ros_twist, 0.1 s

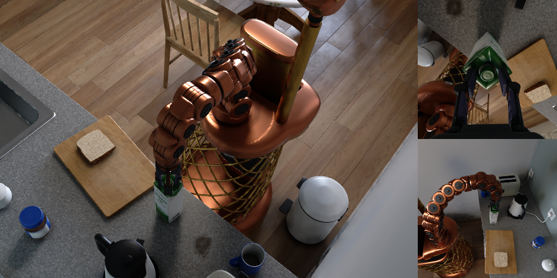R 534 110 241, 0 0 -100, 71 -71 0, 40. Camera 1008 565 1524, -44 -30 -84, -64 77 6

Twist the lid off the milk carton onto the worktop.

twist: {linear: {x: 0.000, y: 0.000, z: 0.000}, angular: {x: 0.00, y: 0.00, z: 0.00}}
gripper: {position: 0.000}
